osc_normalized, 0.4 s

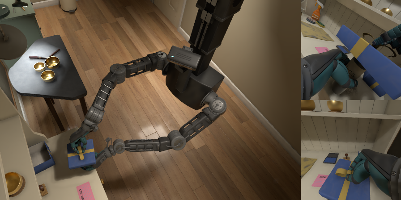R 804 -92 211, 26 44 -86, 87 -49 1, 4, tips 16 32 124, 17 58 126, 6 45 63, -10 43 56. L 806 -91 87, 55 -76 -34, -81 -59 0, 45, tips 15 -15 124, 21 -75 125, 4 -77 125, -13 -77 122. Base. Camera 925 429 1379, -45 -36 -82, -72 69 9

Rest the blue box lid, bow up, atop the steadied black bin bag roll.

[0.000, 0.000, 0.000, 0.000, 0.000, 0.000, 0.95, -0.011, -0.082, 0.023, -0.007, 0.079, 0.025, 0.000, 0.000, 0.000, 0.000, 0.000, 0.000, 0.000, 0.000, 0.000, 0.000, 0.000, 0.000, 0.36, 0.000, 0.000, 0.000, 0.000, 0.000, 0.000, 0.000, 0.000, 0.000, 0.000, 0.000, 0.000, 0.000, 0.000, 0.000]
